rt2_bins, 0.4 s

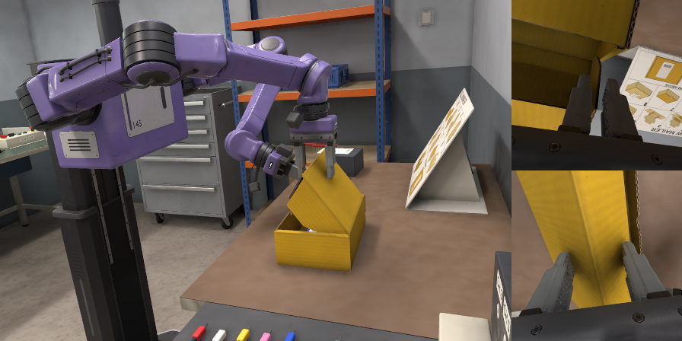R 551 -3 172, 0 0 -100, -100 -2 0, 54. L 514 106 120, 90 5 -43, -8 100 -5, 16. Base. Camera 799 -882 443, -39 88 -27, 92 38 -9

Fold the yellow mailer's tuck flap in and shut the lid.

0 128 128 128 128 128 128 112 107 130 141 132 164 116 211 128 128 128
